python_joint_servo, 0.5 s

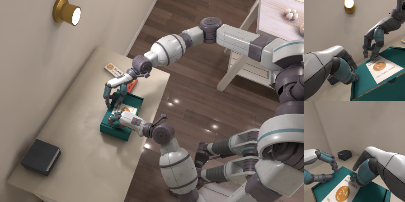R joints 75 35 -85 92 92 -16 21, 702 104 110, -17 70 -69, 87 43 23, 5, tips 20 40 153, 24 77 155, 9 54 93. L joints 17 33 -24 126 -12 -60 46, 640 189 111, 53 2 -85, -85 -3 -53, 14, tips 22 -43 153, 30 -77 154, 6 -77 155. Torso joints 543. Base. Camera 504 646 1112, 2 -55 -84, -92 -34 20
right.servo_j([1.303, 0.619, -1.481, 1.601, 1.607, -0.271, 0.370])
right.gripper.move(0.005)
right.move_thumb(0.020, 0.040, 0.153)
right.move_index(0.024, 0.077, 0.155)
right.move_middle(0.009, 0.054, 0.093)
left.servo_j([0.302, 0.571, -0.420, 2.203, -0.204, -1.044, 0.801])
left.gripper.move(0.014)
left.move_thumb(0.022, -0.043, 0.153)
left.move_index(0.030, -0.077, 0.154)
left.move_middle(0.006, -0.077, 0.155)
torso.move(0.543)
base.move(0.000, 0.000, 0.000)

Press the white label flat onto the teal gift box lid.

right.servo_j([1.294, 0.607, -1.461, 1.574, 1.646, -0.288, 0.316])
right.gripper.move(0.011)
right.move_thumb(0.017, 0.034, 0.153)
right.move_middle(0.009, 0.054, 0.092)
left.servo_j([0.305, 0.567, -0.421, 2.193, -0.211, -1.036, 0.802])
left.gripper.move(0.022)
left.move_thumb(0.021, -0.034, 0.154)
left.move_index(0.030, -0.076, 0.154)
